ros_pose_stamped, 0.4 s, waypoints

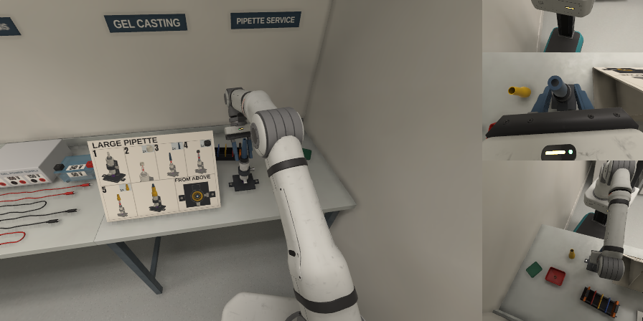R 590 212 158, -53 -20 -82, -36 93 0, 45. Camera 7 159 670, 73 8 -67, 11 -99 0
pose: {position: {x: 0.5896, y: 0.2122, z: 0.1575}, orientation: {x: 0.175, y: -0.939, z: 0.054, w: 0.292}}
gripper: {position: 0.0449}

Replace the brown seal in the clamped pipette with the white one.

pose: {position: {x: 0.5891, y: 0.2118, z: 0.1573}, orientation: {x: 0.170, y: -0.940, z: 0.052, w: 0.292}}
gripper: {position: 0.0049}
